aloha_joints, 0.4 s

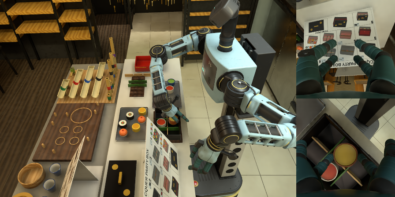R joints 78 0 -102 87 -80 96 141, 285 26 890, -38 -29 -88, -60 80 -1, 112, tips 18 -79 124, 19 80 124, -19 32 131, -19 -33 132. L joints 91 124 -69 122 -72 90 71, 298 481 1120, 32 -12 -94, 35 94 0, 34, tips 19 25 131, 19 -25 131, -19 -25 131, -19 25 131. Torso joints 728. Base. Camera 490 948 1898, -5 -73 -68, -99 11 -5
[1.590, 2.161, -1.200, 2.133, -1.249, 1.569, 1.241, 0.30, 0.019, 0.025, 0.131, 0.019, -0.025, 0.131, -0.019, -0.025, 0.131, -0.019, 0.025, 0.131, 1.361, -0.002, -1.776, 1.518, -1.391, 1.669, 2.468, 1.00, 0.018, -0.079, 0.124, 0.019, 0.080, 0.124, -0.019, 0.032, 0.131, -0.019, -0.033, 0.132, 0.728, 0.000, 0.000, 0.000]

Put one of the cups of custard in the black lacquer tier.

[1.590, 2.161, -1.200, 2.133, -1.249, 1.569, 1.241, 0.30, 0.019, 0.025, 0.131, 0.019, -0.025, 0.131, -0.019, -0.025, 0.131, -0.019, 0.025, 0.131, 1.353, 0.002, -1.778, 1.515, -1.397, 1.656, 2.459, 1.00, 0.018, -0.080, 0.124, 0.019, 0.080, 0.124, -0.019, 0.027, 0.131, -0.019, -0.028, 0.131, 0.728, 0.000, 0.000, 0.000]
